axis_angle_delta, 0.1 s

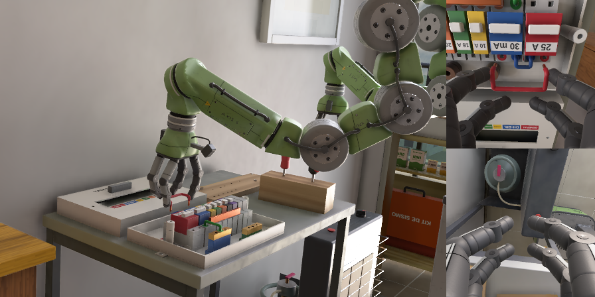R 439 -372 965, 0 0 -100, -98 -18 0, 14, tips 19 -15 146, 18 15 147, -18 15 147, -18 -16 147. L 432 384 937, 9 -1 -100, 0 100 -1, 60, tips 18 36 146, 18 -40 146, -18 -19 144, -18 19 144. Base. Camera -371 1343 1313, 57 -80 -21, -80 -59 8

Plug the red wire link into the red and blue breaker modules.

right position: 0.0 0.0 0.0; gripper: 1.4; thumb: 0.0 0.0 0.0; index: 0.0 -0.1 0.0; middle: 0.0 0.0 0.0; ring: 0.0 0.0 0.0
left position: -0.3 0.6 -1.2; rotation: 0.82 0.58 0.00 0.4; gripper: 4.5; thumb: 0.0 -1.1 -0.2; index: 0.0 1.8 -0.2; middle: 0.0 0.0 0.0; ring: 0.0 0.0 0.0
base: 0.0 0.0 0.0
